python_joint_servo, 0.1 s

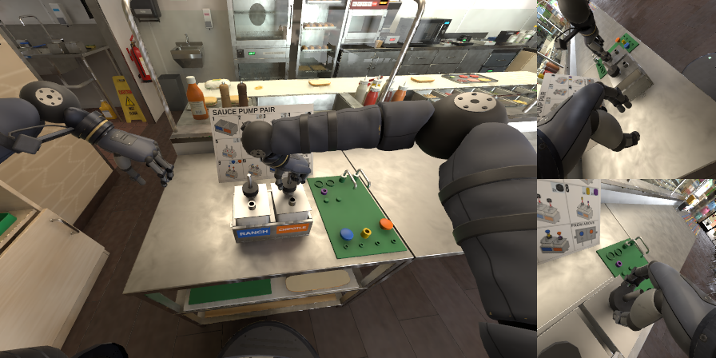R joints 105 9 -105 96 80 -105 139, 515 -38 168, 0 1 -100, 55 -83 0, 43, tips 15 17 125, 23 75 126, 6 75 126, -10 43 56, -22 42 51. L joints 98 76 -85 102 126 -82 -57, 441 322 232, -1 0 -100, -10 100 0, 44, tips 15 -17 124, 23 -76 126, 6 -77 125, -10 -40 66, -21 -39 59. Torso joints 648. Base. Camera 132 5 562, 71 4 -71, 5 -100 0
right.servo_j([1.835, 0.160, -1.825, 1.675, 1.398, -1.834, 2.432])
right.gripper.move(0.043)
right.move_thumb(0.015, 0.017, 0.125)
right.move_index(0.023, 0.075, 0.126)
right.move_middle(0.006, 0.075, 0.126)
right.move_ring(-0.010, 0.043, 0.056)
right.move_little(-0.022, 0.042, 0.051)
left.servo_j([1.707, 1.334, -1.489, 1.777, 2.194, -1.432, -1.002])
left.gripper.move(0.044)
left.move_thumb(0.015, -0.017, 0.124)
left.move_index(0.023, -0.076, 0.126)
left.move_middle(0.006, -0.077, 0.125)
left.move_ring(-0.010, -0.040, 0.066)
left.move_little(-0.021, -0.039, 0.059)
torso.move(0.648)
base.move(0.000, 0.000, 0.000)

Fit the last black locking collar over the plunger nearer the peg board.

right.servo_j([1.832, 0.146, -1.825, 1.659, 1.409, -1.851, 2.452])
right.gripper.move(0.045)
right.move_thumb(0.015, 0.015, 0.125)
right.move_index(0.023, 0.077, 0.126)
right.move_middle(0.006, 0.077, 0.126)
right.move_little(-0.021, 0.042, 0.050)
left.servo_j([1.707, 1.336, -1.489, 1.778, 2.194, -1.432, -1.001])
left.move_ring(-0.010, -0.040, 0.065)
